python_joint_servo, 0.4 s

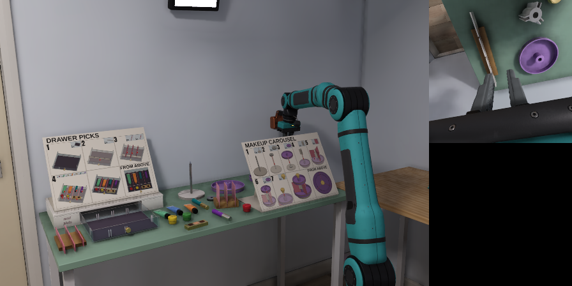R joints 37 13 86 3 74 -18, 673 -451 181, 12 -4 -99, 33 94 1, 22. Base. Camera -419 1305 618, 66 -73 -20, -75 -67 -2
arm.servo_j([0.648, 0.233, 1.495, 0.048, 1.290, -0.318])
arm.gripper.move(0.022)
base.move(0.000, 0.000, 0.000)

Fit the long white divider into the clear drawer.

arm.servo_j([0.684, 0.328, 1.422, 0.038, 1.285, -0.353])
